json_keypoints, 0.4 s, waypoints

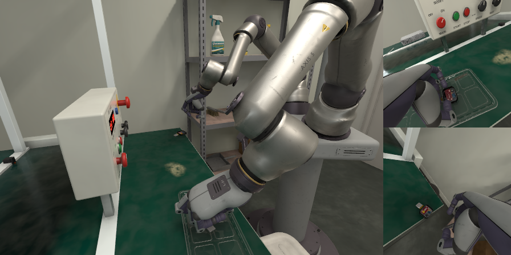R 526 44 73, -6 -3 -100, 72 -69 -2, 13, tips 17 26 114, 25 76 114, 6 36 98, -11 30 88. L 440 558 7, 2 -31 -95, -94 -33 8, 11, tips 17 -28 113, 25 -74 114, 5 -36 98, -11 -30 88. Camera 425 892 348, 13 -93 -35, -99 -13 -3
{"right": {"points": [533.1, 48.5, 192.4, 514.3, 56.0, 72.9, 538.2, 33.0, 72.3], "thumb": [17.2, 26.4, 113.7], "index": [25.4, 76.3, 114.0], "middle": [5.5, 35.9, 98.3], "ring": [-10.8, 30.2, 88.2]}, "left": {"points": [437.6, 595.4, 121.3, 425.8, 553.3, 8.5, 454.7, 563.4, 5.9], "thumb": [17.1, -28.0, 113.2], "index": [25.2, -74.4, 114.2], "middle": [5.5, -35.8, 97.9], "ring": [-10.9, -30.5, 87.5]}}

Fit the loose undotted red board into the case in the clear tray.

{"right": {"points": [533.0, 48.5, 192.4, 514.2, 56.0, 72.9, 538.2, 32.9, 72.3], "thumb": [17.2, 26.9, 113.9], "index": [25.4, 76.5, 113.7], "middle": [5.5, 36.0, 98.4], "ring": [-10.9, 30.3, 87.7]}, "left": {"points": [435.2, 590.0, 130.8, 417.8, 554.6, 16.4, 447.0, 563.0, 13.5], "thumb": [17.2, -27.9, 113.3], "index": [24.8, -74.9, 114.5], "middle": [5.5, -35.9, 97.5], "ring": [-10.9, -30.6, 87.9]}}
